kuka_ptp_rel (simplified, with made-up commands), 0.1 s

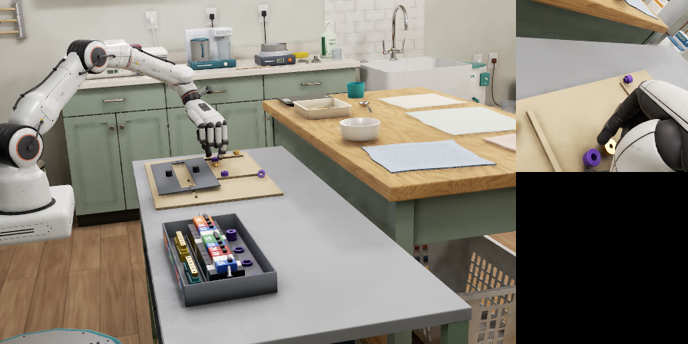R joints -40 47 66 -65 93 83, 666 333 46, -1 -1 -100, 51 -86 0, 23, tips 22 35 177, 21 97 178, 9 61 105, -14 57 93, -31 55 84. Torso joints 405. Base. Camera 339 -1883 605, 20 94 -27, 97 -23 -5

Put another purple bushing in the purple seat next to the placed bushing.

PTP_REL {A1 -0.02, A2 0.22, A3 0.17, A4 0.11, A5 -0.39, A6 0.42}
GRIP(22.5)
